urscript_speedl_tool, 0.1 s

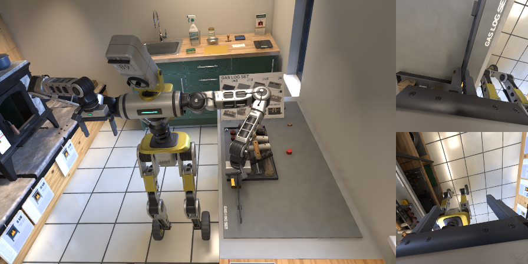R -451 606 854, 0 100 0, -100 0 5, 110. L 102 938 842, 0 100 1, -100 0 5, 6. Base. Camera 1037, -5 60 80, 100 9 0

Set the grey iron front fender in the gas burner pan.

speedl(in_tool([0.000, 0.000, 0.000, 0.00, 0.00, 0.00]), a=5) # right
rq_move(0) # right
speedl(in_tool([0.000, 0.000, 0.000, 0.00, 0.00, 0.00]), a=5) # left
rq_move(255) # left
set_base([-0.267, 0.000, -0.01])
